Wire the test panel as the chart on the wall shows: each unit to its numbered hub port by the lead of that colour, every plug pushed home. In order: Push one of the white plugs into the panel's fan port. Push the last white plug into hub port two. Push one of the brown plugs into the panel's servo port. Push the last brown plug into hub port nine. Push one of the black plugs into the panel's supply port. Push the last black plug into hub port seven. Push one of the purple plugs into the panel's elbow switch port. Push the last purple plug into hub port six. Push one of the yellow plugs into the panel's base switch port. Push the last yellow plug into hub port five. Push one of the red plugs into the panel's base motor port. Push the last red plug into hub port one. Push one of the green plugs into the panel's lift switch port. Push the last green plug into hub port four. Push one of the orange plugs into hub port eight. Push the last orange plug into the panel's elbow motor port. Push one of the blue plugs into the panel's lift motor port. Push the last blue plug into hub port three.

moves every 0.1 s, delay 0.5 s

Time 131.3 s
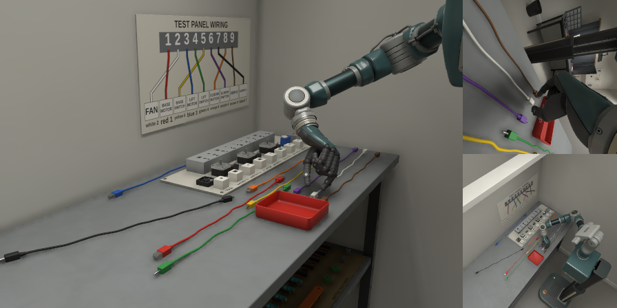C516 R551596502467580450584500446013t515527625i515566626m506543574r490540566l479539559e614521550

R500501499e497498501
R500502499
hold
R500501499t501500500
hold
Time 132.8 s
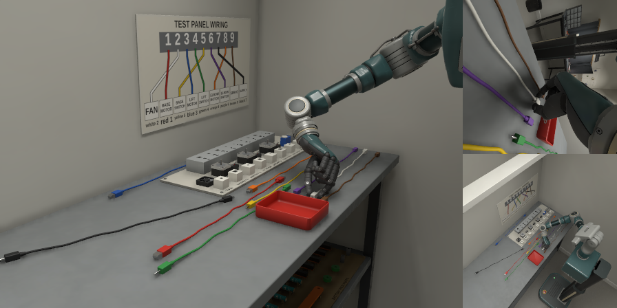C516 R550599502467579449584500445004t515533625i516561626m506543574r490540566l479539559e614522549

R500491499t501514495i502487495l501500497
R500493498m500500497r500500497
Rm500500497r500500497l501501497
Rm500500497
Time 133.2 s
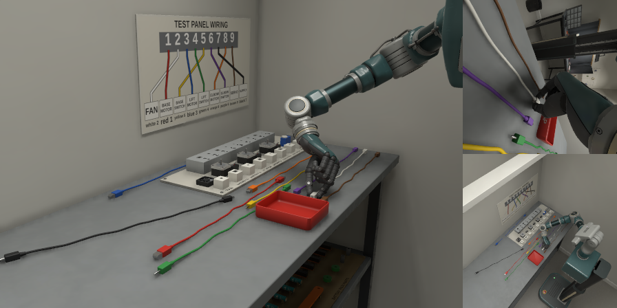C516 R550599502466579449584500445001t515534625i516558626m506543574r490540566l479539559e614522549

Rm500500497r500500497
R500498499m500500497r500501497l500500498
R500492498500501500500
R499486496501504499500t502513496m500500497r500501497l500500498
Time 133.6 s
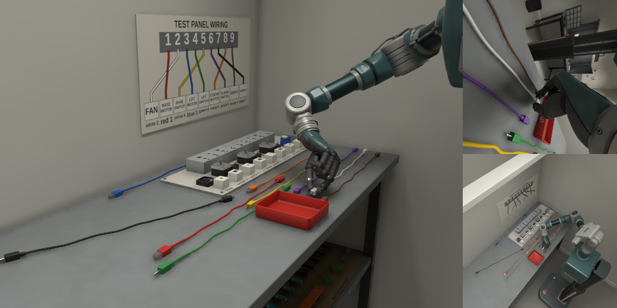C516 R550597502466579449584500445000t515535624i516557625m506544570r490540562l479539556e615521550

R498485492503510497500
R498487489505516496500
R496489485507522494500m500501497r500501499l500501499
R495491483507526493500e509490504
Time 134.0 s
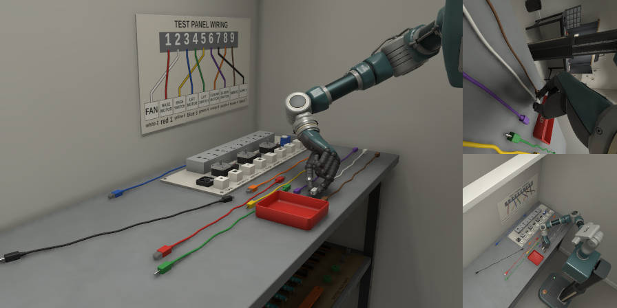C516 R550595501466579449583500445000t515535624i516557625m506544567r490540559l479540553e615520550

R494491481506527492500
R494491482505527491500r499501499l500501499
R494492482504527490500
R494492482503528489500
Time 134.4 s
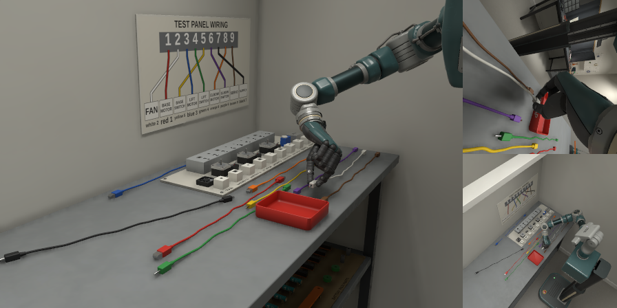C516 R549590498461585464569500427000t515535624i516557625m506544565r490541557l479540552e619517552

R493491482502528489500
R493491483502527489500e490493501
R492492486500527489500e489492501
R491493489499528489500
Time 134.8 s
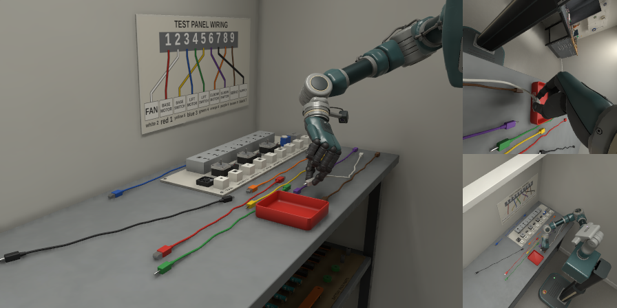C516 R546587491463592487534500406001t515535624i516557625m506545563r490542556l478542551e620514553

R490494494498528489500
R489494499497528490500
R488495505496528490500
R487496508495527490500
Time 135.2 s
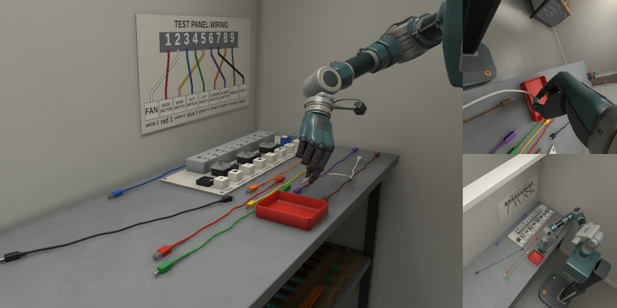C516 R543584485477597501493500400001t515535624i516557625m506545563r490542556l478542551e616511553

R487496510494527491500
R487496511493528492500
R487496512492528493500
R487497512491527493500e506499501
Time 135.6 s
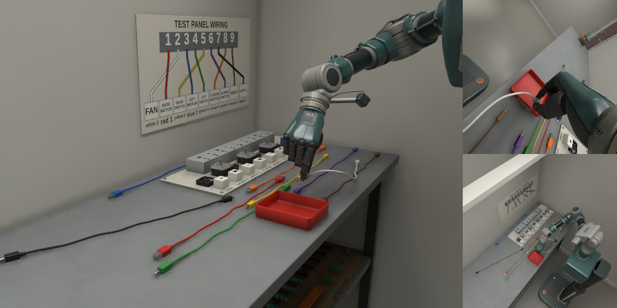C516 R539581485494600503453500412001t515535624i516557625m506545563r490542556l478542551e614511553

R488497512491527494500
R488497512491527496500
R488497512490527497500
R489497512490528497500
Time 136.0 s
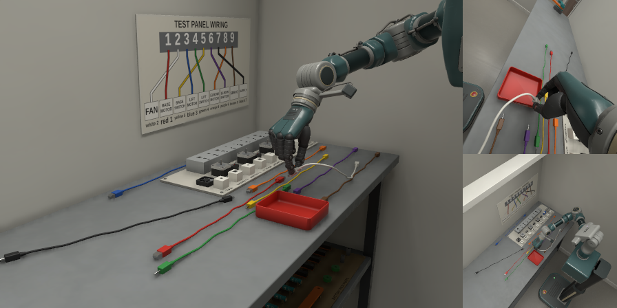C516 R533580490506599491421499439001t515535624i516557625m506545563r490542556l478542551e615512553

R489497512490528498500
R489497511489527500500
R490497511489527501500
R490497511490528502500
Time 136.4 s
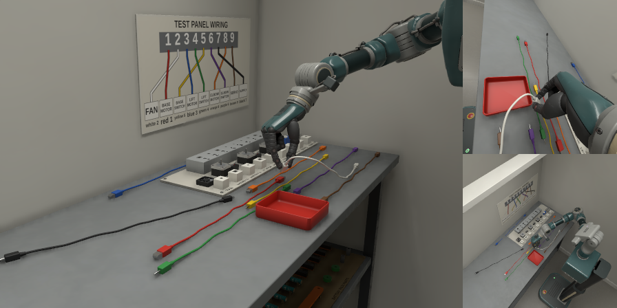C516 R528578496506596473403499475001t515535624i516557625m506545563r490542556l478542551e618513553

R490497510490528503500
R490497510490528504500
R490497510491528506500e510521490
R490497509491527507500
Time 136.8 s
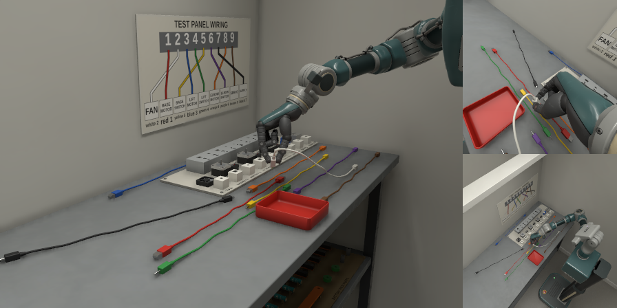C516 R522577501493590458401500516001t515535624i516557625m506545563r490542556l478542551e624517552

R490497509492527507500
R490498508493528508500
R490498508494528509500
R488499507494528509500e495534475
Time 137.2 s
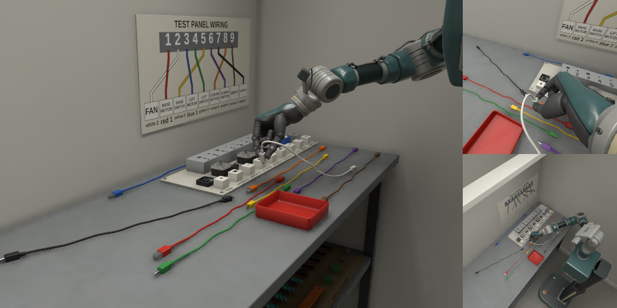C516 R517575506468582453417500555001t515535624i516557625m506545563r490542556l478542551e629526548

R482504505495527509500e485536470
R476511502497524509500e477537466
R472519497499515506500e474529470
R472524493500506502500e475518477
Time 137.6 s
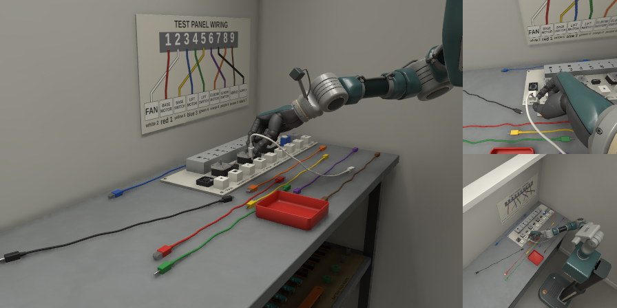C516 R512574511441571462446500584001t515535624i516557625m506545563r490542556l478542551e630539540

R480522494e482510485
R489517496e490506491
R496509497e496503496
Re498501499
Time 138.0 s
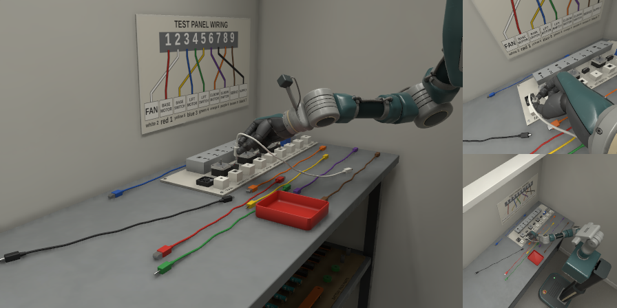C516 R501578514424562481476501597001t515535624i516557625m506545563r490542556l478542551e622554527

hold
hold
hold
R500500501500501500500
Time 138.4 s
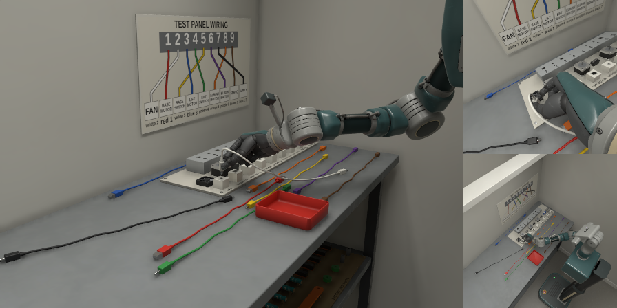C516 R495586512423561482477501597001t515535624i516557625m506545563r490542556l478542551e617557522

R500501502500502501500
hold
hold
hold
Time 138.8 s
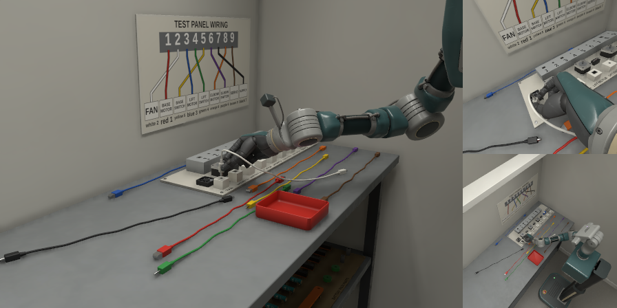C516 R495586512423562482477501597001t515535624i516557625m506545563r490542556l478542551e617557522

R501502499
R501504499500500499500
R501505499
R500505498
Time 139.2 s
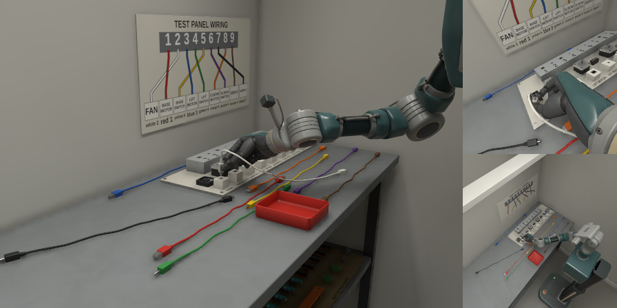C516 R495586513422561483479500598001t515535624i516557625m506545563r490542556l478542551e617557522

hold
hold
hold
R500503499
R500504499
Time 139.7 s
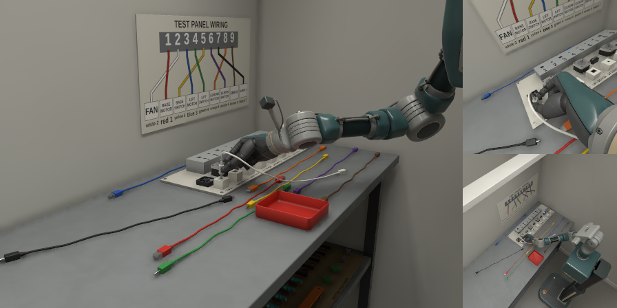C516 R495588513423561483479501598001t515535624i516557625m506545563r490542556l478542551e617558521

R501504499
R501504499
hold
R500503498
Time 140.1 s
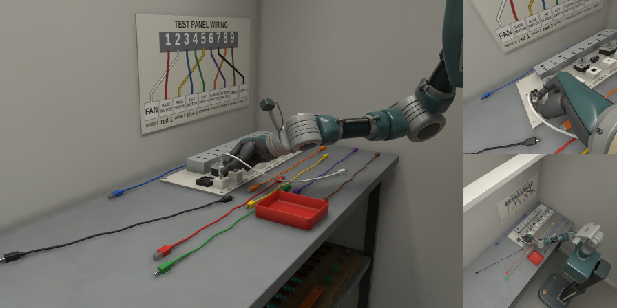C516 R495589513423561483479501598001t516535624i516557625m506545563r490542556l478542551e617558521

Rt499513496i502487495r500501500
hold
R500503498t499515495i503485494
R500506498501500500500t500520493i504481492
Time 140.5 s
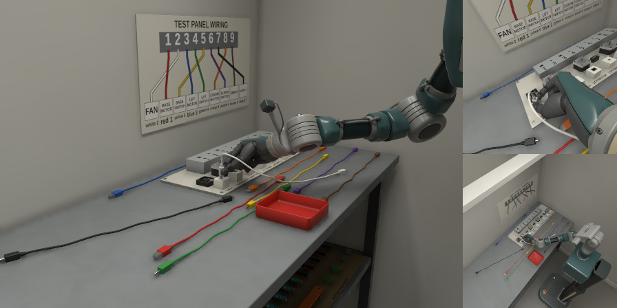C516 R496589513423561483479501598001t517535624i516557625m506545563r490542556l478542551e617558521

R500508498502500500500t500521492
R501508498502500500500i501480491
R500506498503500500500
R499507499t501520492
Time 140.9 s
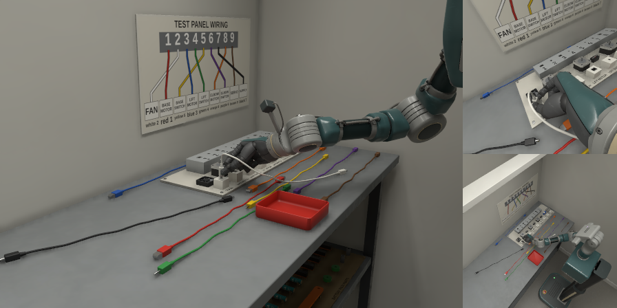C516 R495589513423561483479501598001t516535624i516557625m506545563r490543556l478542550e617558521

R500509499
R500510499
hold
hold
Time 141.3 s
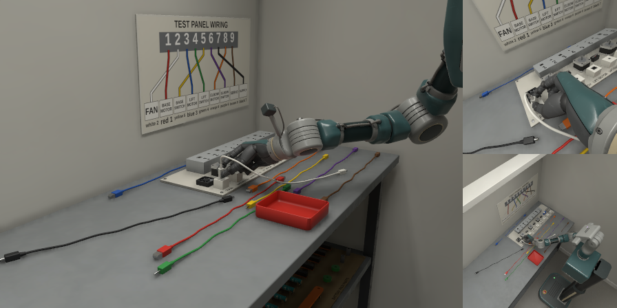C516 R496591513422561484479498598000t516536624i523556626m506545563r490543556l478542550e617559520

R500503499t502514495i499483493
R500500499t500505499i499495498
R500499498t500499500i501500500
R500498498t501499500i502501500
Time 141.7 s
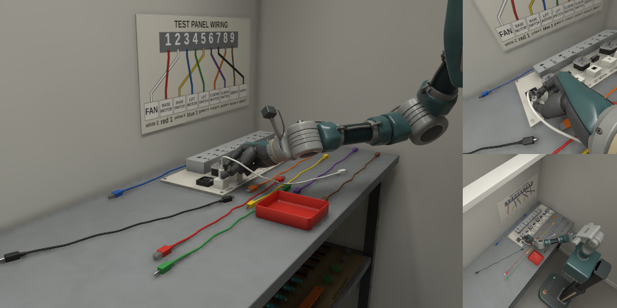C516 R496591513422561485479497598000t516536624i520557626m506545563r490543556l478542550e617559519

Rt501498500i501501500
Rt500498500i500502500
Rt500495500i500505500m500499502r500499501l500499501
Ri498506499m500499506r500500503l501497503
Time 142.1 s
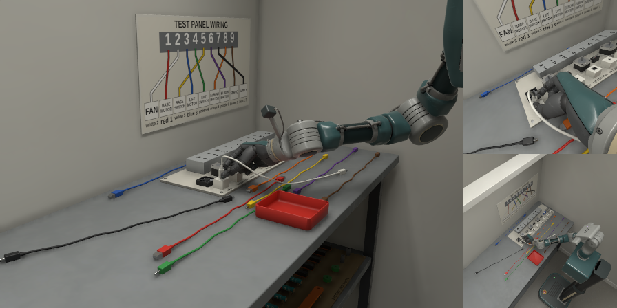C516 R495591513422561485479497598001t515536624i518558626m506545563r490543556l478542550e617559519

Ri497504499m500498507r500499504l500499504
Ri497502500m500499507r500497504l501499503
Rt499498500i497501500m500500506r500498506l501500506
R506495500m500500502
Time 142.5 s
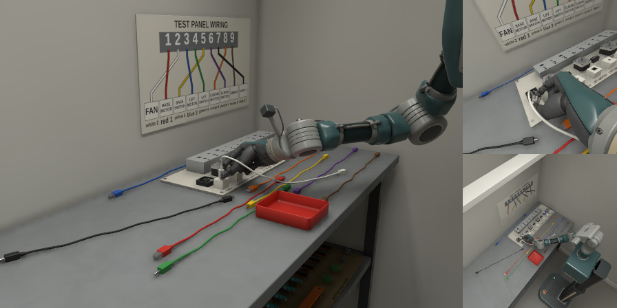C516 R495591513423562485479497598004t516533624i520560626m506545563r490543556l478542550e617559519

R515489502m500500502r500500504
R526483505500500498500m500500502r500500502l500500502
R536480509500499494500e527482523
R545481515502498487500r500500501e528472532
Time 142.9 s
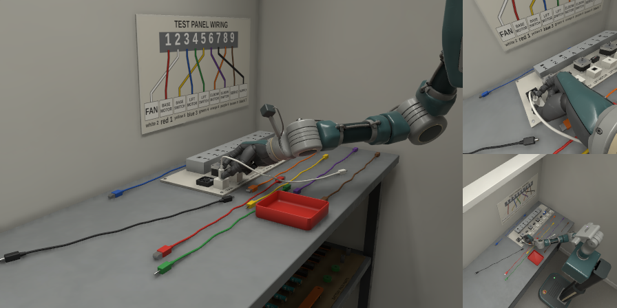C516 R495591513423562485479497598010t516530624i517565625m506543570r490541560l478540554e617559519

R551487520504497479500e527466535
R553492522506496474500e523463532
R553495522507495472500e520464528
R552497522507495471500e516466523
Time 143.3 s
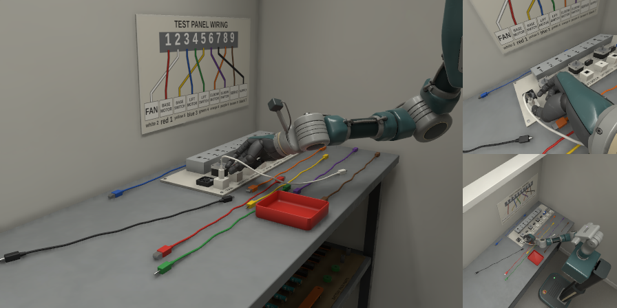C516 R504585515424563485479498598011t515528624i515566625m506543574r490540565l479539559e626555525

R552499522508495471500e514469518
R551499522509495471500e512472514
R551499521510496471500e511477511
R550500520510496472500e510479509
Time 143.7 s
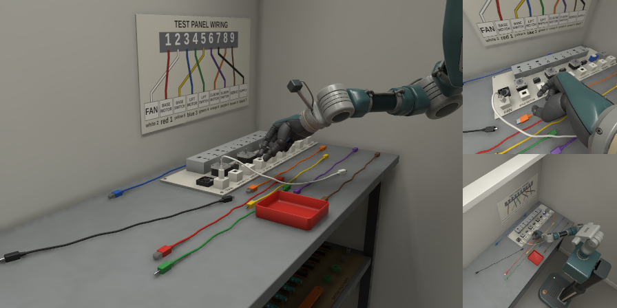C516 R527581524448585487474498596012t515528624i515566625m506543574r490540566l479539560e636540539

R548502520510495473500
R541504517510496475500
R532507512509497479500
R519510507506497485500
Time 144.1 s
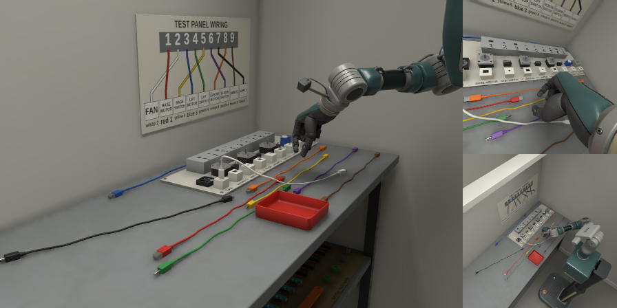C516 R551581534489599497466499594012t515528624i515566625m506543574r490540566l479539560e642528545

R507513502504498490500
R501510499503499494500
R500504498
hold
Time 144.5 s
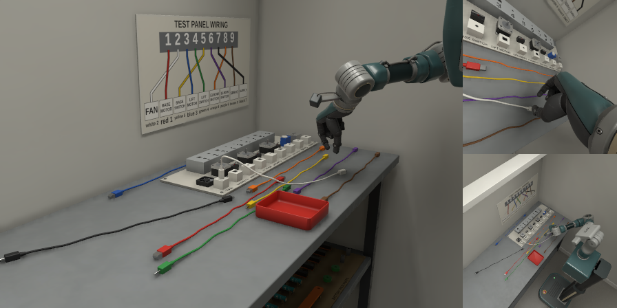C516 R571583543526596512461499592012t515528624i515566625m506543574r490540566l479539560e645524547

hold
R500500499
R500502499501498497500
R500505498503497494500
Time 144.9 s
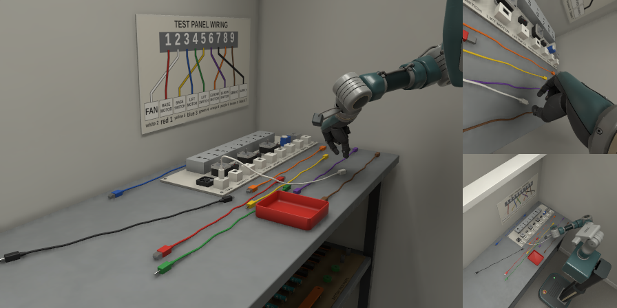C516 R575587545538591518458500591012t515528624i515566625m506543574r490540566l479539560e642527546

R499508498505495492500
R499510498506493490500
R500513497507492488500
R500516497508491487500
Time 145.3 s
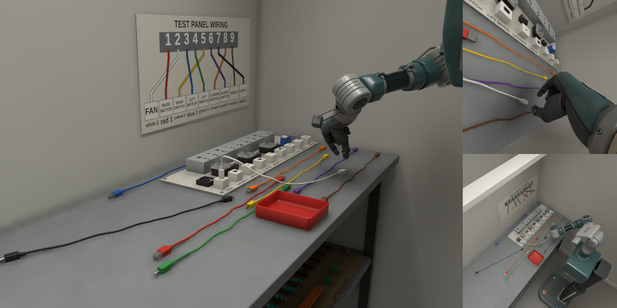C516 R575587545538591518458500591012t515528624i515566625m506543574r490540566l479539560e642527546

R500517497508492488500
R500516497506494491500
R501514498504497495500
R501511499
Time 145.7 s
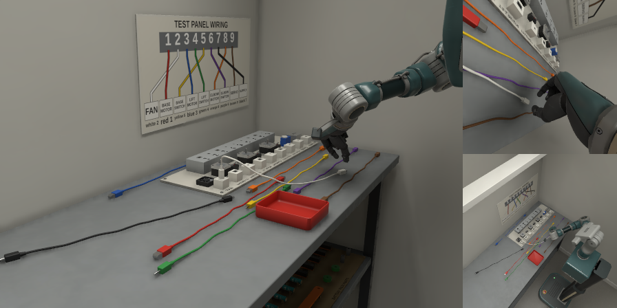C516 R575591545548583528450500587012t515528624i515566625m506543574r490540566l479539560e636532544

R501506499
hold
R500500498
hold
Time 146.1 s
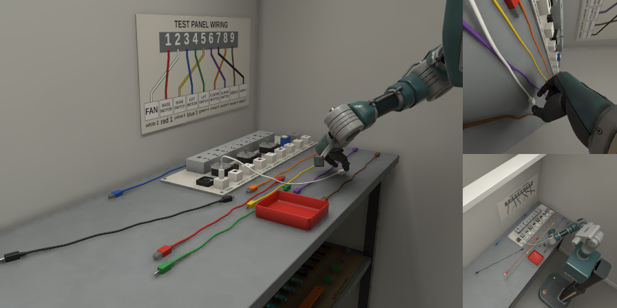C516 R575598545557571541441500581012t515528624i515566625m506543574r490540566l479539560e631537542

Rt500502500i500498500
R501499499t500504500i500496500
R501499500
Rt501503500i501495500
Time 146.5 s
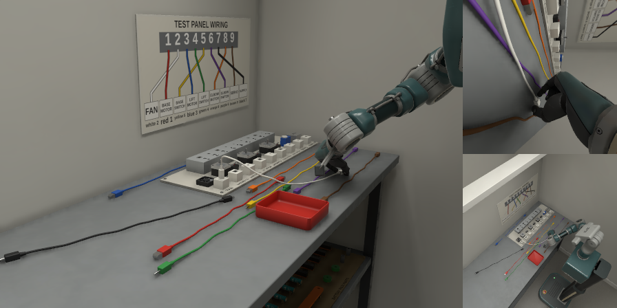C516 R576600545557570542441499581012t514528624i515566625m506543574r490540566l479539560e631537541

R501499500t501503500i501495500
hold
Rt500503500i500495500
Rt500503500i501495500
Ri501494500
Ri501496498
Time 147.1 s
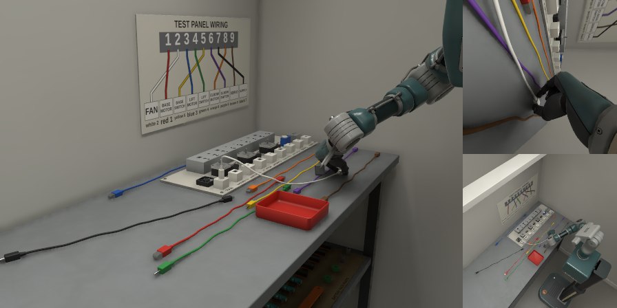C516 R576600545557571542441500581005t515532624i516562626m506543574r490540566l479539560e632537542

R500499498t500507498i501492497m500500498r500500498l500500498
R500495498t501512496i502488495m500500497r500500497
R500491499t501511496i501491496l501500497
R501493500t501507498i501493498m500500497r500500497
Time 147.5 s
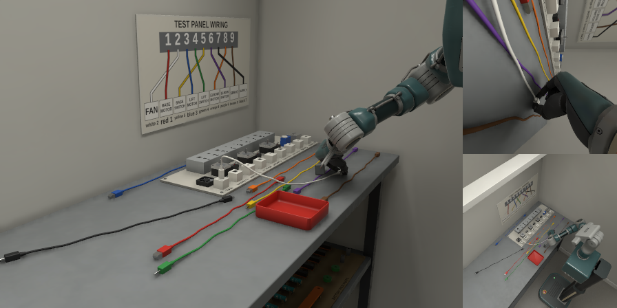C516 R576600545557571542441500581002t515534624i516558626m506543574r490540566l479539560e632537542

R501497499t501505499i501495499m500500497r500500497l501501498
Ri501494499m500500497l500500498
Rm500500497r500501497l500500498
R500498499t501507498i501492497m500500497l500500498
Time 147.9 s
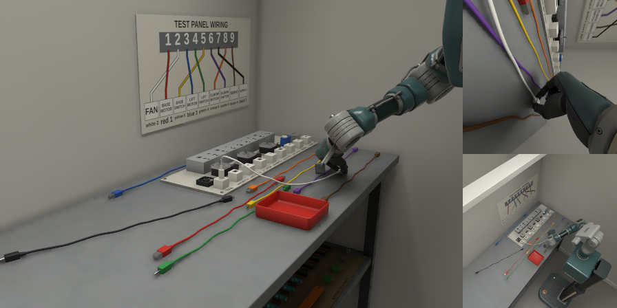C516 R576598545557571542441500581000t515535624i516557625m506543572r490540564l479539558e632536542

R498492500499500501500t501512496i501488496m500500497r500501498l500501498e500493504
R495485501498501503500t501513496i502488496m500500497r500501498l500501498e501490507
R487480503495502508500t501514496i502488496r500501498l500501498
R477478506491504513500i502487495m500501498r500501498l500501498
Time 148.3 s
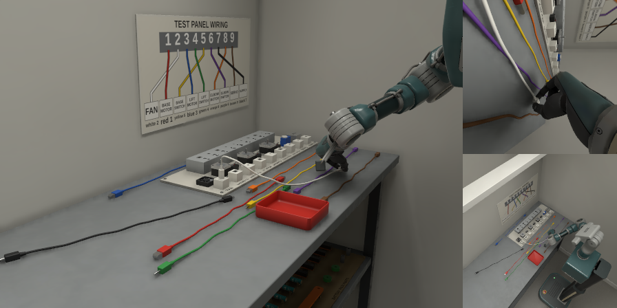C516 R576597545557571542441500581001t515534624i516557626m506543569r490540561l479540555e632536542

R469477509488506517500m500501498
R464477511486507521500
R462476512486507523500r499501499
R462476512487507524500t502515495i502486495
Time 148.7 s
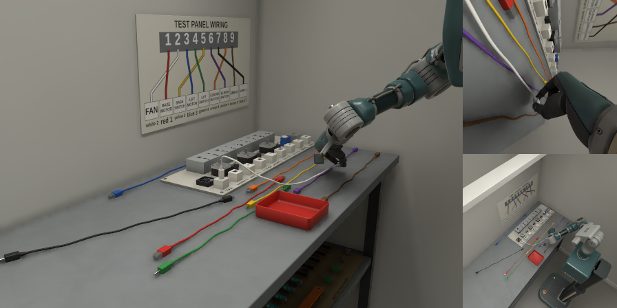C516 R573592546553576538442500582000t515535624i516557626m507544565r490541558l478541553e632533544

R462476511488507525500t502513495i502488495e504490504
R463477511488508525500t503516494i503485494
R463478511489508526500t502519493i503482493
R463479510489507526500t503521492i504479491
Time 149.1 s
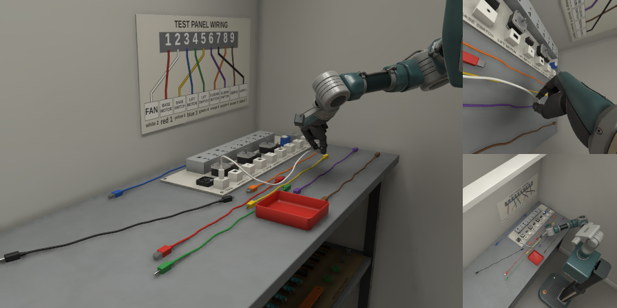C516 R557583550531594517451501587001t515535624i516557626m507545563r490542557l478541551e633529547

R463479510490507526500t503523491i504477490
R462480510491508526500t503526489i505474488
R461482509492508527500t504527488i506473487
R458486508493507527500i505473487e490515493
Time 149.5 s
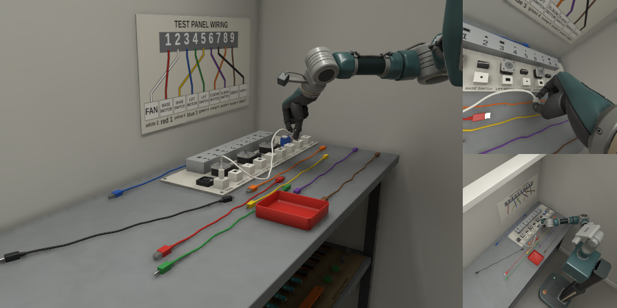C516 R539573555494600497461500592000t515535624i516557626m507545563r489543556l478542551e634526548

R452499504495506524500e479522488
R448513500496505519500
R451528494498503512500
R457537491500502505500
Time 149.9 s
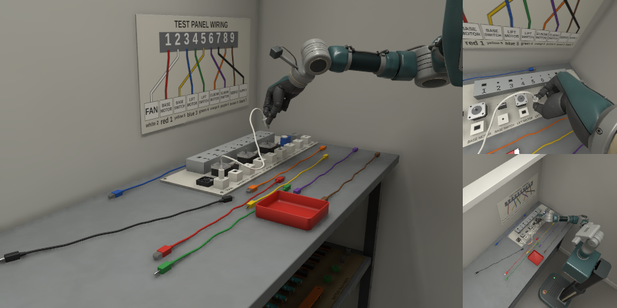C516 R520564559456589486471501596000t515536624i516556626m507545563r489543556l478542551e632530546

R466537490
R475532491
R485524494501500500500
R492517496e490504494
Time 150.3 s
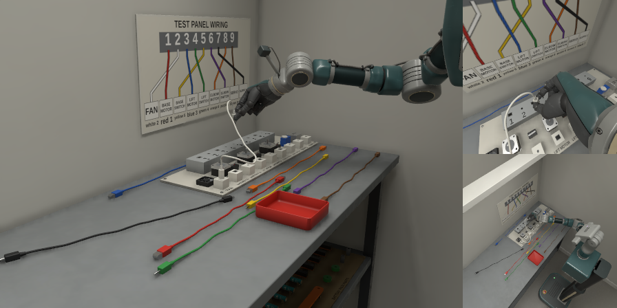C516 R498567561432572484478501598000t515536624i516557626m507545563r489543556l478542551e620541539

R498509497t504523491i504476489m500501499e495501499
Rt503515495i503484494r500501499l500501499
R500500498t503512496i502487495
Rt502512496
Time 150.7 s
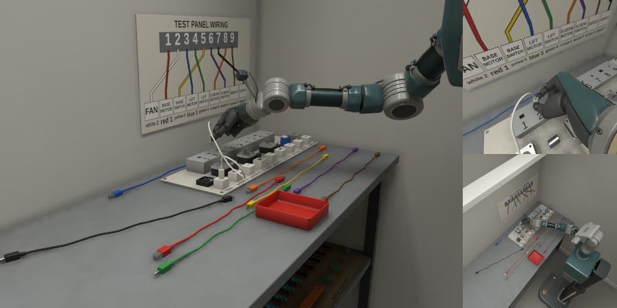C516 R486581558431571484479500598000t515536624i516557626m507545563r489543556l478542551e608547531

hold
hold
R501498499
R502497500500500501500
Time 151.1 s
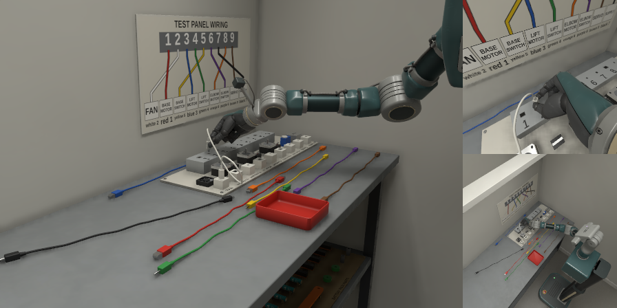C516 R485584558431571485479500598001t516536624i518557626m507546562r490543556l478542551e607547531

hold
hold
hold
R500501498500501500500
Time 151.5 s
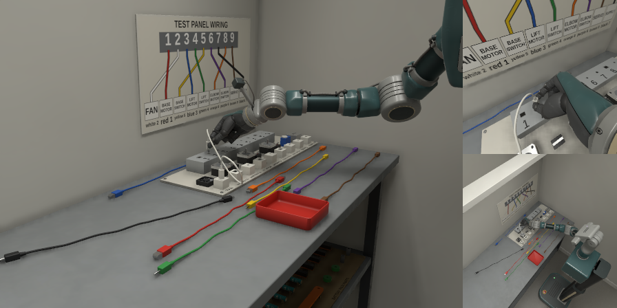C516 R485584558431571485479500598001t516535624i517557626m507546562r490543555l478543550e607547531

R500503498501501500500
R500505498
R500505498
hold
hold
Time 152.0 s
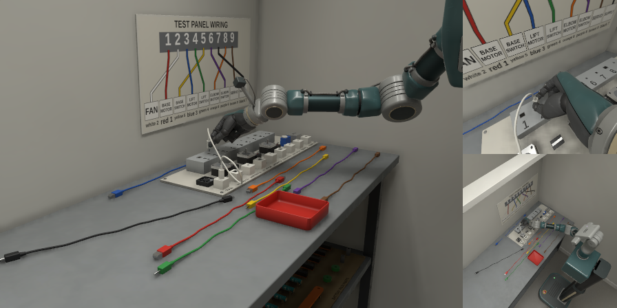C516 R486583558430570485479500598001t516535624i517557626m507546562r490543555l478543550e607548531

R500501499t503516495i502485494l501499500
Rt503514496i502486495
Rt502517494i502483493
Rt502520492i503481492
